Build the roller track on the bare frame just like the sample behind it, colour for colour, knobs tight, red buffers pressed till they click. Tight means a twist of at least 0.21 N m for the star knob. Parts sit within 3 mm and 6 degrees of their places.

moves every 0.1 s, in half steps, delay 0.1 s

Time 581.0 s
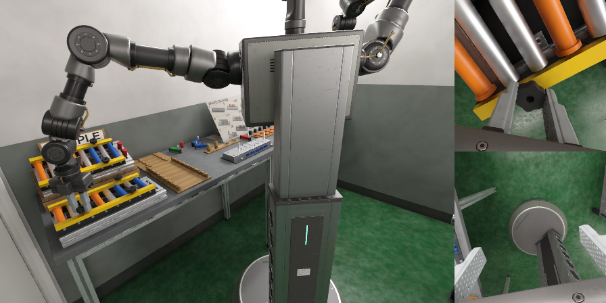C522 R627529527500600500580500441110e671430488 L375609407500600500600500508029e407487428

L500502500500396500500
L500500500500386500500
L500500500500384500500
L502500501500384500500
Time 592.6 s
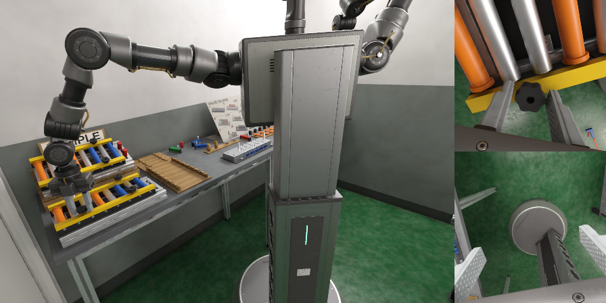C522 R627529527500600500580500441110e671429488 L375610407500600500594500534039e411487418

L500500500500376500500
L498500499500376500500
L500500500501376498500
L500500500501374498500e521528461
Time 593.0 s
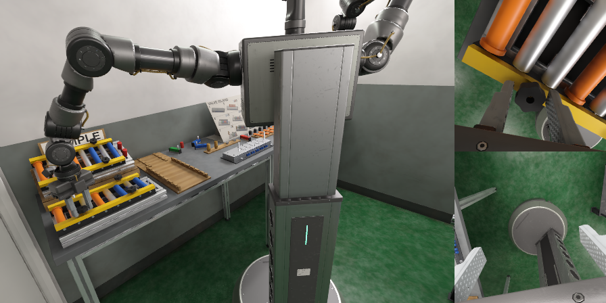C522 R627529527500600500580500441110e671430488 L375610407500600500535500594039e416490409

L500500500498374499500
L500500500498376499500
L500500500498376499500
L501500498500376500500
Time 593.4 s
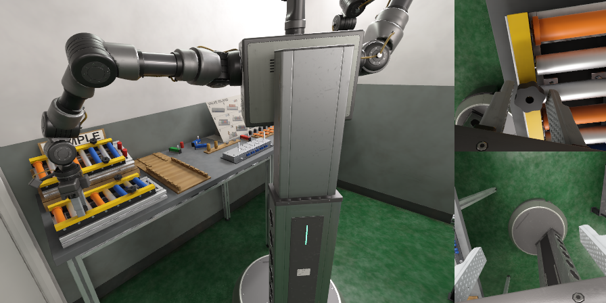C522 R627529527500600500580500441110e671430488 L375610407500600500451500587039e420496402

L502500501500376500500
L500500500500374500500e519540472
Re500498500 L500500500498374499500
L500500500498376499500
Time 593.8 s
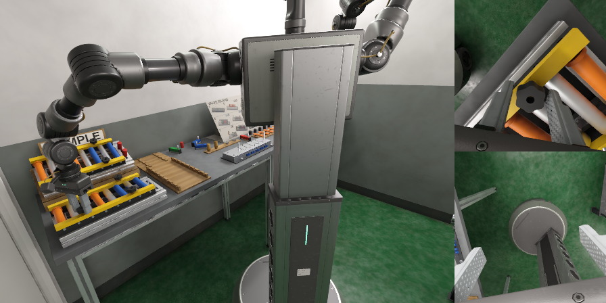C522 R627528527500600500580500441110e671429488 L375610407500600500402500518039e423502397

L500500500500376500500
L500498500500376500500
L500500500500374500500
L500500500500376500500e503520495
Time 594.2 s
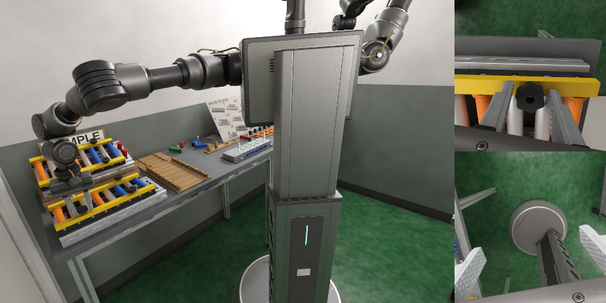C522 R627529527500600500580500441110e671429488 L375610407500600500422500437039e427511393

L500500500500390500500e498506499
L502500501500414500461e497494501
L499500502500484500500
L500500500500560500500
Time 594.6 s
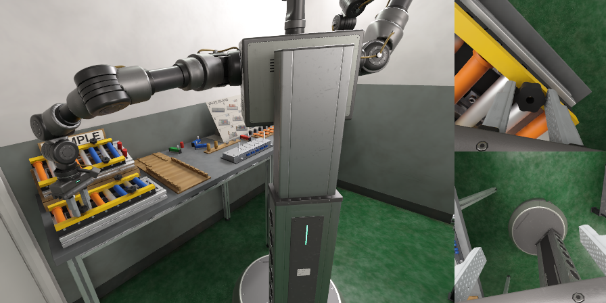C522 R627529527500600500580500441110e671429488 L375610407500600500480500402030e427513392

L500500500500606500500
L500500500500620500500
L500500500500624500500
L500500500500624500500
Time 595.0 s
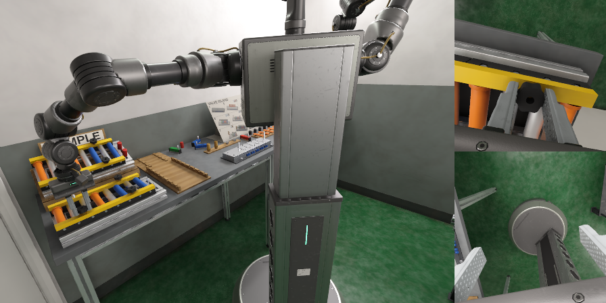C522 R627529527500600500580500441110e671430488 L375610407500600500421500439029e425507394

L500500500500622500500
L500500500500620500500
L500500500500622500500
L500500500500624500500
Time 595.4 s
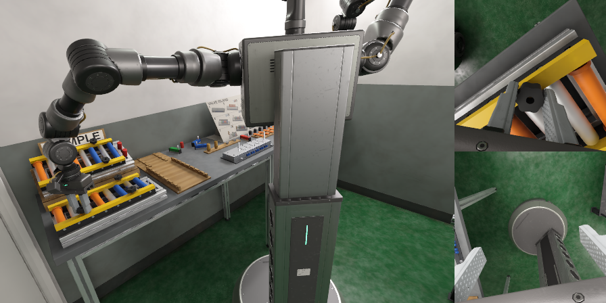C522 R627529527500600500580500441110e671430488 L375610407500600500402500519029e422499399

L500500500500624500500
L502500501500622500500
L502500501500620500500
L502500501500624500500
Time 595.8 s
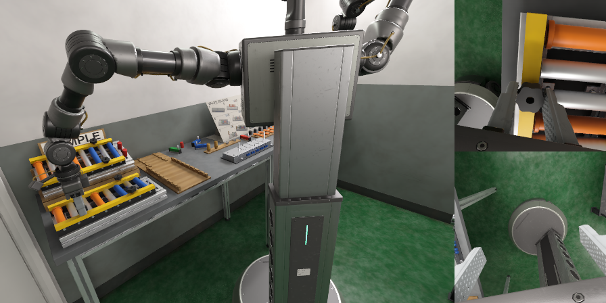C522 R627529527500600500580500441110e671430488 L375610407501600500450500586029e418493405

L502500501500624500500
L502500501500622500500e483486532
L502500501502620501500
L500500500502622501500
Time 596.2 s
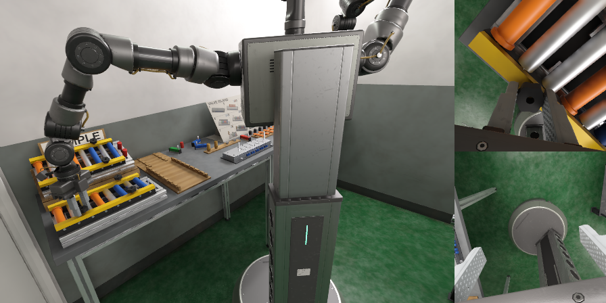C522 R627529527500600500580500441110e671430488 L375610407501600500532500595029e414489413

L500500500502622501500
L500500500502622501500
L500500500500622500500
L500500500500624500500
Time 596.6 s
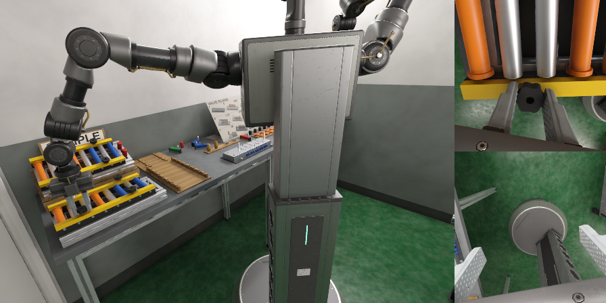C522 R627529527500600500580500441110e671430487 L375610407500600500592500539029e410487421

L500500500501622498500e487502530
L500500500501620498500e495502511
L500500500500604500500e499502502
L500500500500586500500e500500500
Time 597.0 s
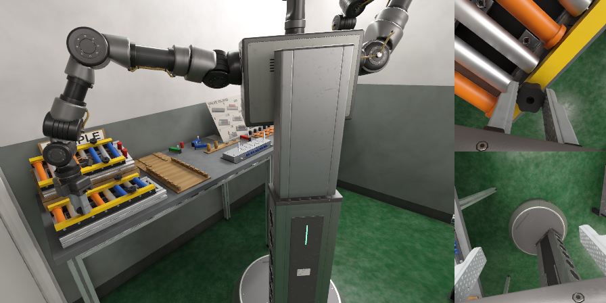C522 R627529527500600500580500441110e671429488 L375610407500600500591500458029e407487427

L500500500501552498500
hold
L500500500500504500500
hold
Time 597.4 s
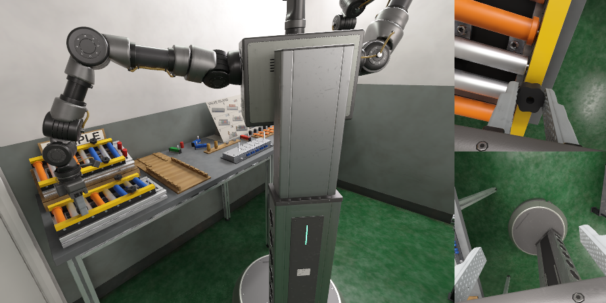C522 R627529527500600500580500441110e671429488 L375610407500600500573500432029e407487427

hold
hold
L500500500500472500510
L500500500500442500500
L500500500500410500500
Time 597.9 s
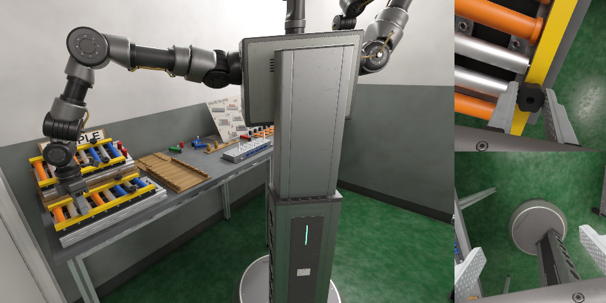C522 R627529527500600500580500441110e671429488 L375610407500600500581500441033e407487426

L501500498500388500500e519500457
L500500500500378500500
L501498498500376500500
L500498500500376500500
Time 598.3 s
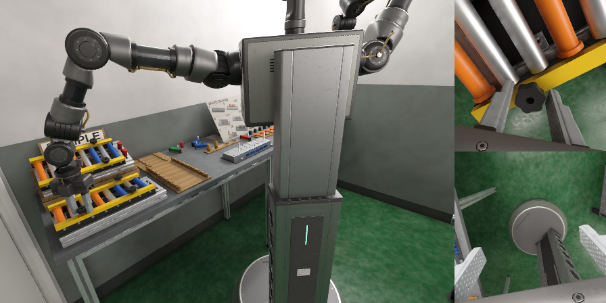C522 R627529527500600500580500441110e671429488 L375610407500600500599500513039e411487419

L500500500500374500500e523514455
L500500500500374500500
L500500500500374500500
L500500500499376497500
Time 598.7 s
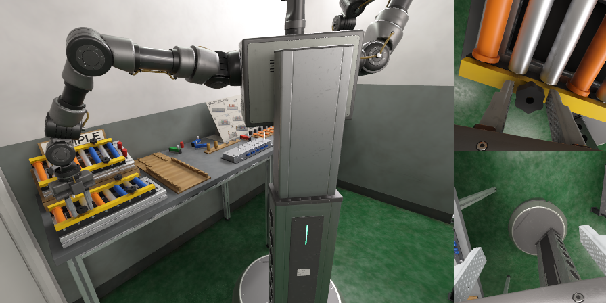C522 R627529527500600500580500441110e671430488 L375610407500600500554500584039e415490410

L500500500501376498500
L500500500500376500500e519532465
L500500500497374501500
L500500500498374499500
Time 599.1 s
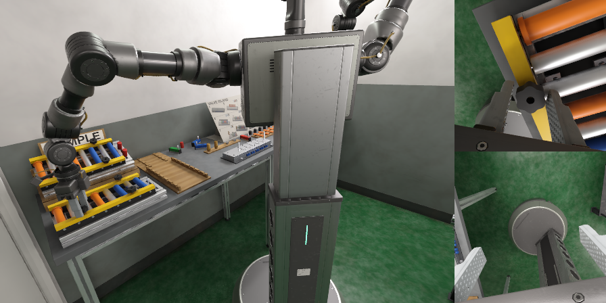C522 R627529527500600500580500441110e671430488 L375610407500600500470500595039e419495403

L500500500500376500500
L500500500500374500500
L500500500500376500500
L500500500500376500500
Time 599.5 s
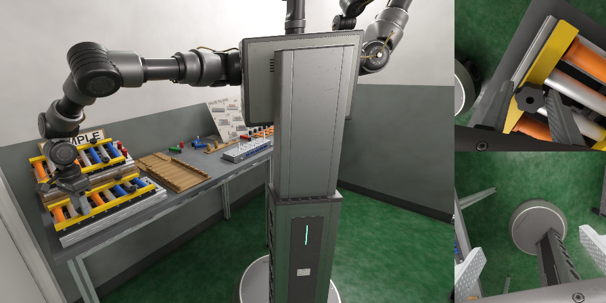C522 R627529527500600500580500441110e671429488 L375610407500600500408500538039e423501398

L500500500500376500500e516542480
L500500500500376500500
L502500501499374497500
L502500501499376497500
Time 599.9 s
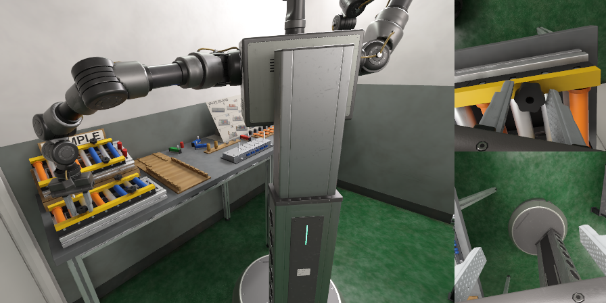C522 R627529527500600500580500441110e671429488 L375610407500600500411500455039e426509394

L500500500500376500500e506520495
L500500500500388500500e501502498
L500498500500414500461
L500500500500484500500
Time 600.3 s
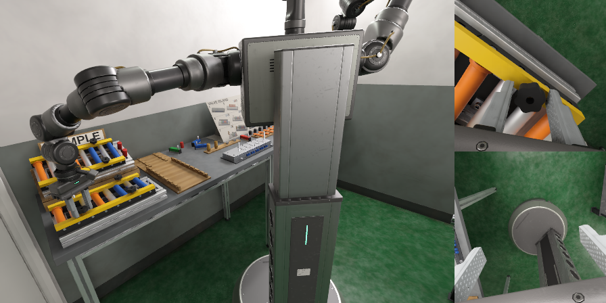C522 R627529527500600500580500441110e671429488 L375610407500600500471500404039e427513393

L500500500500560500500
L500500500500608500500
L500500500500622500500
L500500500500626500500
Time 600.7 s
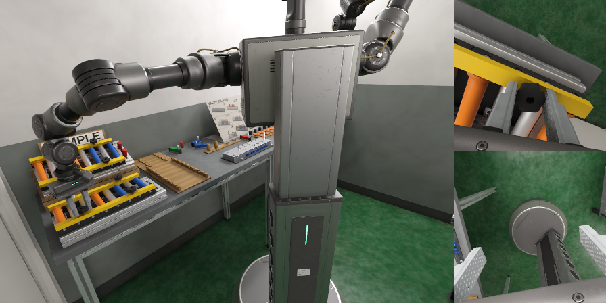C522 R627529527500600500580500441110e671430488 L375610407500600500435500424031e426510394

L500500500500626500500
L500500500500628500500
L500500500500626500500
L500500500500628500500
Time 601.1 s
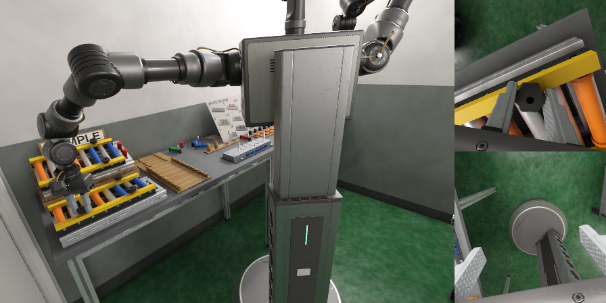C522 R627529527500600500580500441110e671430488 L375610407501600500400501501031e423502397

L500500500500626500500
L500500500500626500500
L500500500502626501500
L500500500502626501500
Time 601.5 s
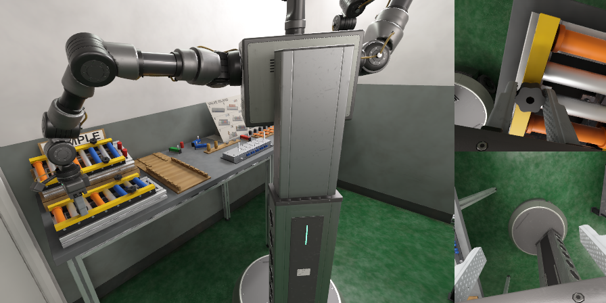C522 R627529527500600500580500441110e671430488 L375610407501600500437501578031e419495403

L500500500502626501500
L500500500502628501500
L500500500500626500500
L500500500500626500500
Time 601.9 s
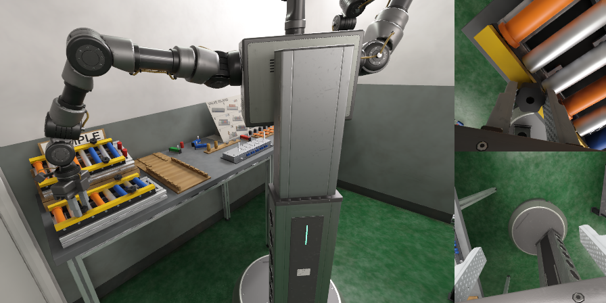C522 R627529527500600500580500441110e671430488 L375610407500600500520500598031e414490411

L500500500500626500500
L500500500500626500500
L500500500500626500500e484496535
L500500500500626500500
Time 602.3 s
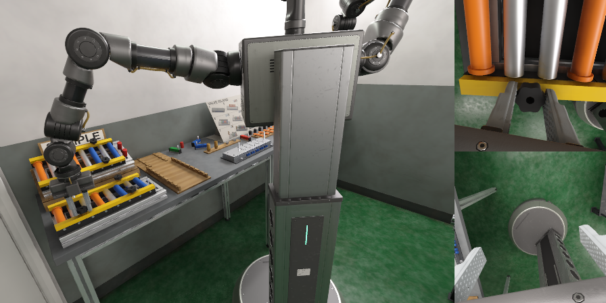C522 R627529527500600500580500441110e671430488 L375610407500600500588500547031e410487420

L500500500501626498500
L500500500501626498500e489504524
L500500500500620500500e498502503
L500500500500596500500e501500498
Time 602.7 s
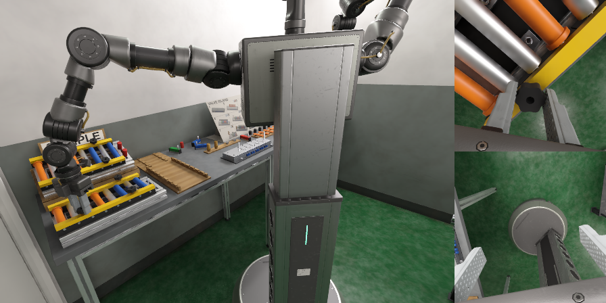C522 R627529527500600500580500441110e671429488 L375611407500600500593500462031e407487426

L500500500500566500500
L500500500500534500500e500500500
L500500500500514500500
hold
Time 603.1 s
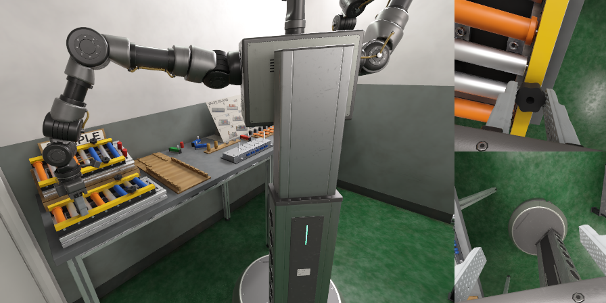C522 R627529527500600500580500441110e671429488 L375611407500600500571500430031e407488426

hold
hold
L500500500500502500510
L500500500500502500508
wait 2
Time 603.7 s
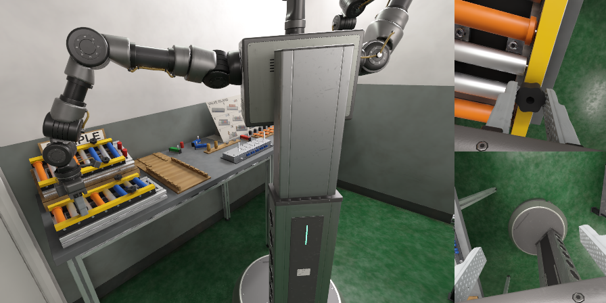C522 R627529527500600500580500441110e671429488 L375611407500600500571500429031e407488426

hold
hold
L502488501
L502468501
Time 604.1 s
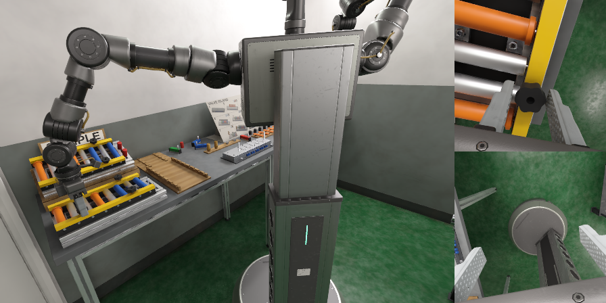C522 R627529527500600500580500441110e671429488 L375611407500600500570500429039e407488426

L513454521500486500500
L533456554500462500500
L551470588500442500500
L562486605501432498500
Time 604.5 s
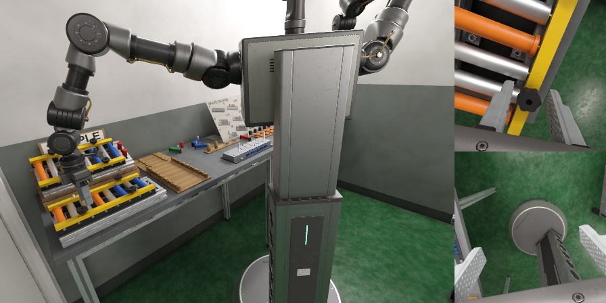C522 R627529527500600500580500441110e671429488 L379603414500600500581500441039e409479428

L563498610501428498500e509474504
L564502612500426500500e506484502
L564502609500426500500
L565500607500426500500
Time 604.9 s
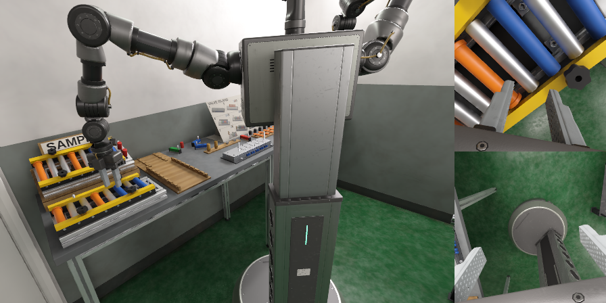C522 R627529527500600500580500441110e671429488 L392602436500600500599500487039e411472429

L564502609501426498500
L563502610501426498500
L563502610501426498500
L564502609500424500500
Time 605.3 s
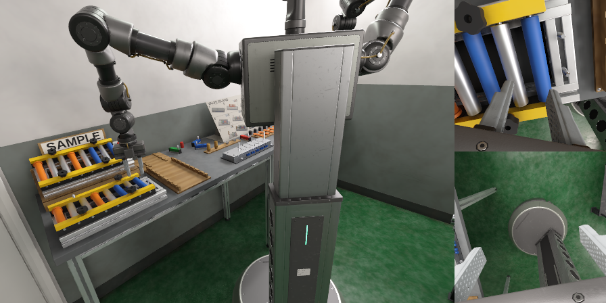C522 R627529527500600500580500441110e671429488 L404602458500600500593500538039e409474433

L566502610500424500500
L564502609500426500500
L564500609500426500500
L564500609498424499500
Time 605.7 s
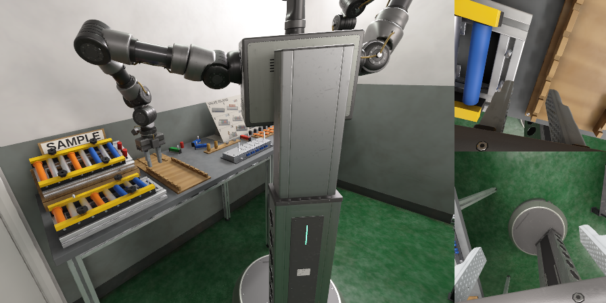C522 R627529527500600500580500441110e671429488 L417602480500600500562500578039e404482443

L566502610498424499500
L564502612500424500500
L563502610500426500500
L562502608500426500500
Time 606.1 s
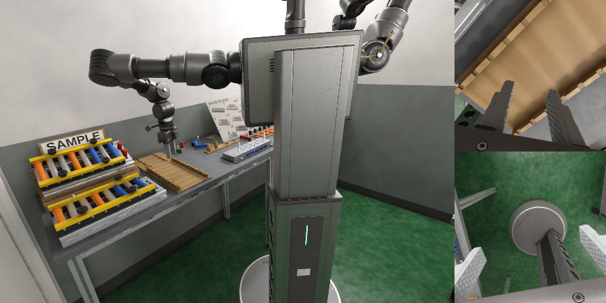C522 R627529527500600500580500441110e671429488 L430602502500600500515500599039e398501458

L556502596500434500500e512604596
L545500576500446500500e519560590
L534500560499458502500e515518578
L531500550499464502500e515502571
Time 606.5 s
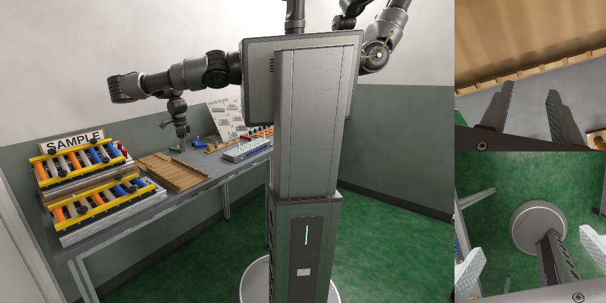C522 R627529527500600500580500441110e671429488 L440603520501600500473500596039e400520476

L532500556500462500500e519502571
L540500569500454500500e526502583
L543500572500450500500e531498586
L540500566500456500500e532498577
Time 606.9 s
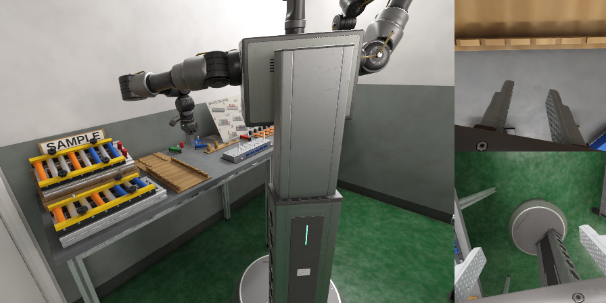C522 R627529527500600500580500441110e671429488 L448603532501600500446500584039e404521491

L530500552500464500500e523496555
L522500535500476500500e517496538
L513498521502486501500e512494525
hold
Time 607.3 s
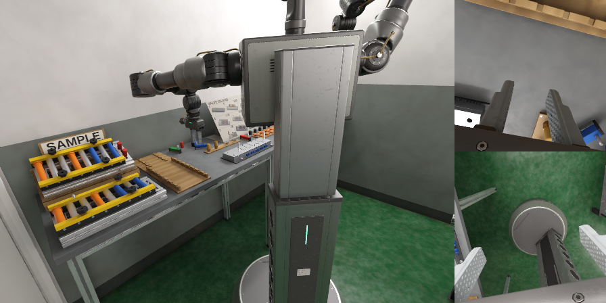C522 R627529527500600500580500441110e671429488 L453603542500600500429500570039e409520504

L502500501500498500500
hold
L500500500
hold
B503500495
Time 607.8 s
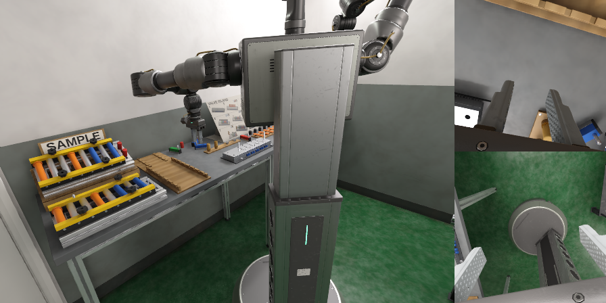C522 R627529527500600500580500441110e671429488 L454603543500600500428500569039e410520506

B507500486
B513500472
B519499459
R504502505 L504500505 B525499447
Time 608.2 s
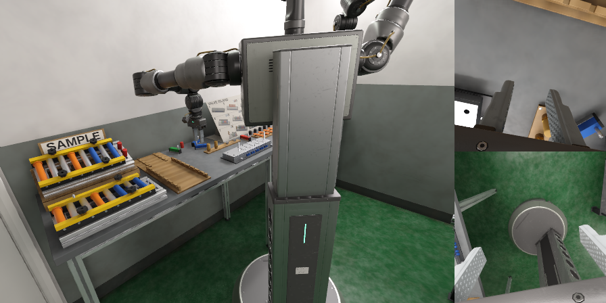C522 R629528527500600500579500438110e672429487 L456603548500600500430500571039e412520512

R505502503 B530498437
B533497428
R503500499 L503500502 B537497421
B540496418
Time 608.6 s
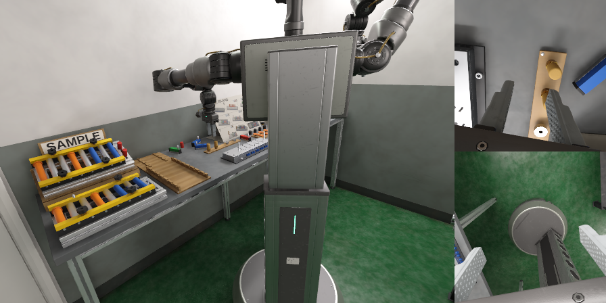C522 R641529527500600500568500427110e677429480 L474603575500600500442500581039e424520546

B541496416
B542496412
R503500499 B542495414
B542495415
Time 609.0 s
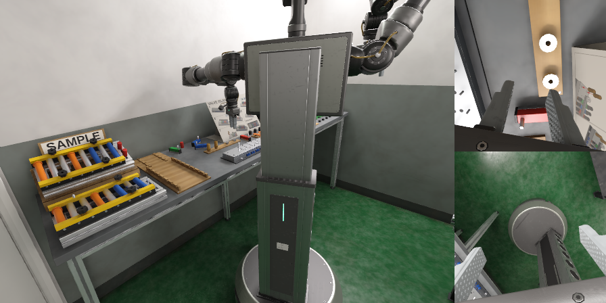C522 R659529522500600500549500413110e683430468 L508603607500600500462500592039e453520591

B540496421
B538496430
B534497435
B530497442
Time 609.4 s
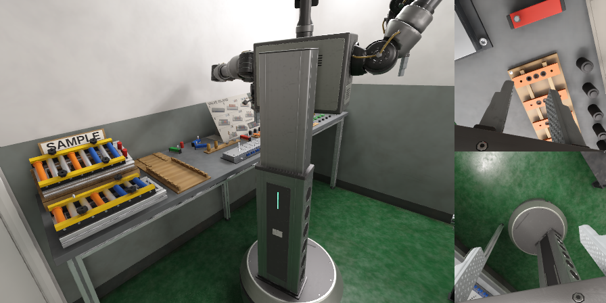C522 R676529514500600500528500404110e687430455 L548603631500600500484500599039e490520628

B525498453
L497498498 B520498464
R496498499 B514498474
B508498484
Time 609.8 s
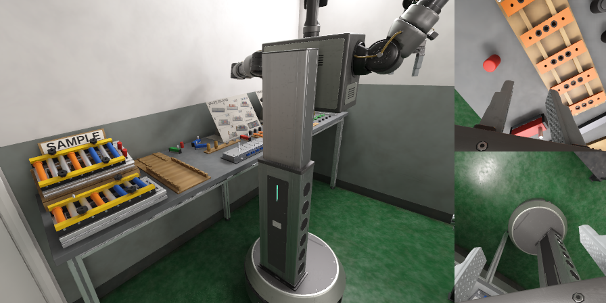C522 R685529506500600500513500401110e687430447 L576603642500600500499500600039e519520647

L494500498
hold
hold
hold
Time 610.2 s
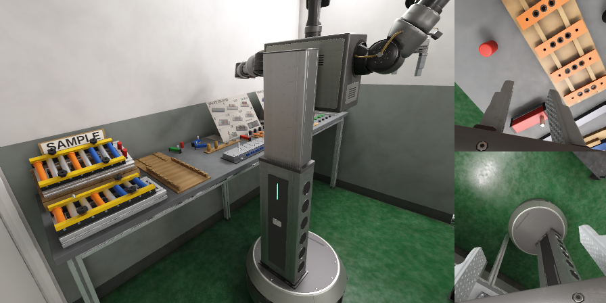C522 R686529505500600500511500401110e687429446 L580603643500600500501500600039e523520650

hold
R502502501
hold
hold
